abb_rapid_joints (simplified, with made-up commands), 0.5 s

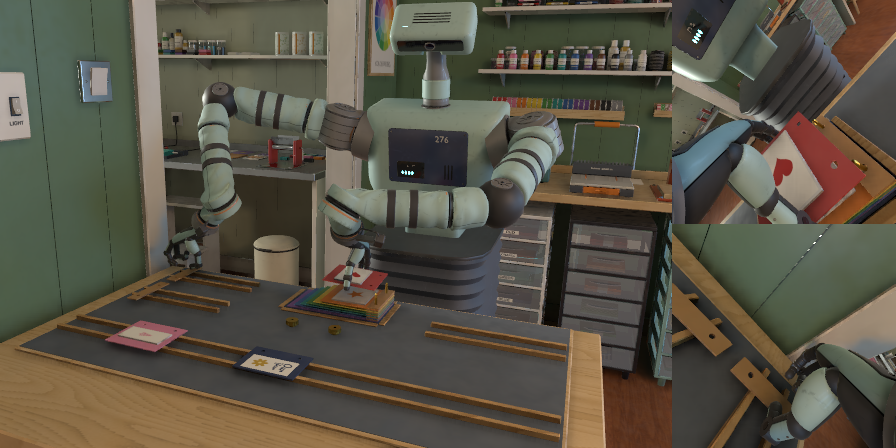R joints 95 93 -128 116 -152 86 -58, 370 -515 811, 0 -3 -100, 1 -100 3, 21, tips 13 16 90, 14 63 91, 5 36 62. L joints 81 14 -67 73 148 -117 -65, 382 -71 857, -2 -9 -100, 100 6 -3, 81, tips 13 21 97, 18 -100 98, 3 -99 100. Torso joints 211. Base. Camera 1478 342 1267, -89 -37 -24, -39 92 2
T_ROB_R: MoveAbsJ [95.3,93.1,-127.5,116.4,-151.8,85.8,-58.0], v10, fine, tool0;
T_ROB_R: g_MoveTo 20.7;
T_ROB_R: Set_thumb [13.3,16.4,90.2];
T_ROB_R: Set_index [13.8,63.1,91.1];
T_ROB_R: Set_middle [5.3,36.4,62.0];
T_ROB_L: MoveAbsJ [81.2,13.9,-67.0,72.7,147.8,-116.5,-65.0], v10, fine, tool0;
T_ROB_L: g_MoveTo 80.6;
T_ROB_L: Set_thumb [12.8,21.5,96.6];
T_ROB_L: Set_index [17.7,-100.1,97.7];
T_ROB_L: Set_middle [3.5,-99.3,99.5];
Set_torso [211.2];
Set_base [0.0,0.0,0.0];

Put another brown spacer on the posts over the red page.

T_ROB_R: g_MoveTo 20.9;
T_ROB_R: Set_thumb [13.5,16.1,90.2];
T_ROB_R: Set_index [13.8,63.4,91.0];
T_ROB_R: Set_middle [4.5,36.3,62.4];
T_ROB_L: MoveAbsJ [81.7,11.2,-67.8,69.4,148.1,-118.4,-67.0], v30, fine, tool0;
T_ROB_L: Set_thumb [12.9,21.5,96.9];
T_ROB_L: Set_index [17.6,-98.0,98.1];
T_ROB_L: Set_middle [3.5,-96.7,100.2];
